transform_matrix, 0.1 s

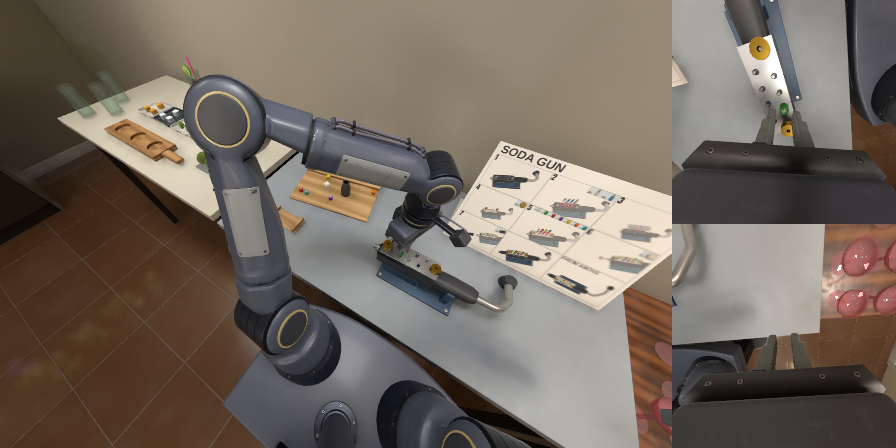R 267 -421 182, 0 0 -100, -1 -100 0, 20. L 350 48 142, 0 0 -100, -93 38 1, 22. Base. Head 33 54. Camera 33 38 619, 49 31 -81, 54 -84 0
right matrix: 1.000 -0.007 0.002 0.267 -0.007 -1.000 0.000 -0.421 0.002 0.000 -1.000 0.182; gripper: 0.020
left matrix: -0.378 -0.926 -0.005 0.350 -0.926 0.378 0.001 0.048 0.001 0.005 -1.000 0.142; gripper: 0.022
base: 0.000 0.000 0.000
head: 0.567 0.948

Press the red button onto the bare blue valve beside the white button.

left matrix: -0.352 -0.936 -0.006 0.359 -0.936 0.352 0.002 0.079 0.001 0.006 -1.000 0.155
